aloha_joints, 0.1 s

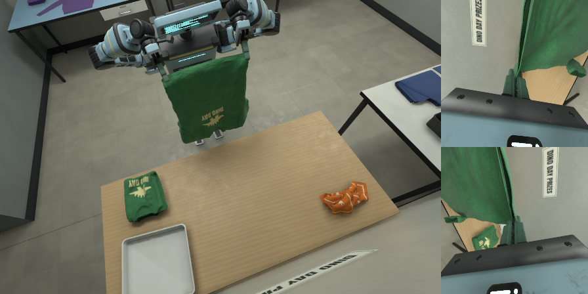R joints 162 38 -89 94 -97 77 -39, 579 -170 573, 84 13 -53, 53 7 85, 3. L joints 149 36 -70 94 -107 89 -41, 582 175 569, 84 -11 -53, -52 7 -85, 3. Torso joints 393. Base. Camera 1259 -131 1131, -48 10 -87, 32 94 -7
[2.594, 0.637, -1.225, 1.642, -1.875, 1.550, -0.716, 0.02, 2.830, 0.663, -1.551, 1.634, -1.690, 1.352, -0.677, 0.03, 0.393, 0.000, 0.000, 0.000]

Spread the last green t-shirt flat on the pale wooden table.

[2.594, 0.637, -1.225, 1.642, -1.875, 1.551, -0.715, 0.00, 2.831, 0.664, -1.551, 1.635, -1.690, 1.352, -0.677, 0.04, 0.393, 0.000, 0.000, 0.000]
